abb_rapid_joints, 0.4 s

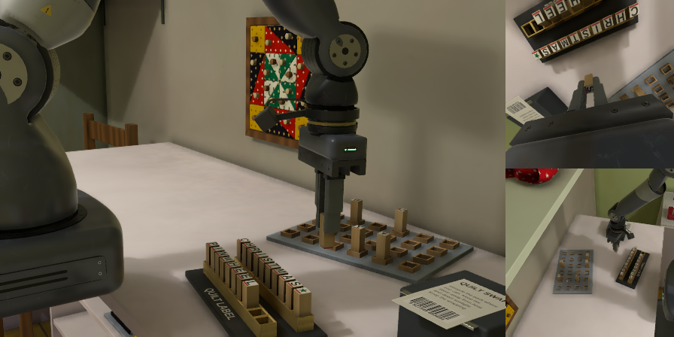R joints 20 38 102 0 39 -5, 428 -133 111, 0 0 -100, 26 96 0, 15. Torso joints 580. Base. Camera -77 -730 351, 53 82 -21, 84 -54 1
MoveAbsJ [19.9,38.4,102.5,0.0,39.2,-4.6], vmax, fine, tool0;
g_MoveTo 14.9;
Set_torso [579.8];
Set_base [0.0,0.0,0.0];

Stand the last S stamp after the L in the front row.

MoveAbsJ [25.8,34.2,111.3,0.2,34.7,24.0], vmax, fine, tool0;
g_MoveTo 0.0;
Set_base [-0.2,0.2,0.0];
